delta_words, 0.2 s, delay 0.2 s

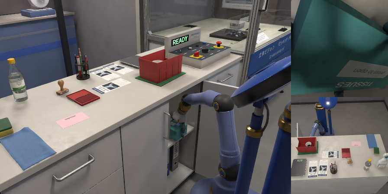R 172 923 1373, -26 94 23, -68 -35 64, 133, tips 0 -77 148, 64 37 148, -63 35 148. Camera 1476, -1 45 89, 100 2 0

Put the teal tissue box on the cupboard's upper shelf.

R left 34 down 8 away 31 tipaway 1 close 15t500514503i479492504m521490503
